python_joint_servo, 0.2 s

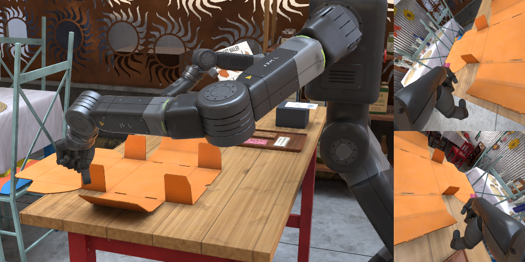R joints 41 43 -45 94 63 -57 -12, 521 -187 98, 6 4 -100, 71 70 7, 28, tips 16 17 107, 16 77 108, 7 43 74, -10 40 66, -21 39 60. L joints 50 57 -53 73 97 -53 -49, 544 366 100, 8 -1 -100, -67 74 -7, 29, tips 16 -17 108, 16 -77 108, 7 -44 74, -10 -40 66, -21 -40 59. Torso joints 357. Base. Camera -70 1402 574, 29 -91 -29, -95 -31 0
right.servo_j([0.709, 0.746, -0.777, 1.638, 1.099, -0.995, -0.211])
right.gripper.move(0.028)
right.move_thumb(0.016, 0.017, 0.107)
right.move_index(0.016, 0.077, 0.108)
right.move_middle(0.007, 0.043, 0.074)
right.move_ring(-0.010, 0.040, 0.066)
right.move_little(-0.021, 0.039, 0.060)
left.servo_j([0.871, 0.992, -0.927, 1.276, 1.688, -0.920, -0.850])
left.gripper.move(0.029)
left.move_thumb(0.016, -0.017, 0.108)
left.move_index(0.016, -0.077, 0.108)
left.move_middle(0.007, -0.044, 0.074)
left.move_ring(-0.010, -0.040, 0.066)
left.move_little(-0.021, -0.040, 0.059)
torso.move(0.357)
base.move(0.000, 0.000, 0.000)

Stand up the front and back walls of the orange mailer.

right.servo_j([0.667, 0.784, -0.803, 1.864, 0.939, -1.078, -0.009])
right.gripper.move(0.023)
right.move_thumb(0.016, 0.021, 0.107)
right.move_index(0.016, 0.072, 0.108)
right.move_little(-0.021, 0.039, 0.059)
left.servo_j([0.914, 0.986, -0.974, 1.402, 1.518, -0.888, -0.780])
left.gripper.move(0.024)
left.move_thumb(0.016, -0.020, 0.106)
left.move_index(0.016, -0.072, 0.107)
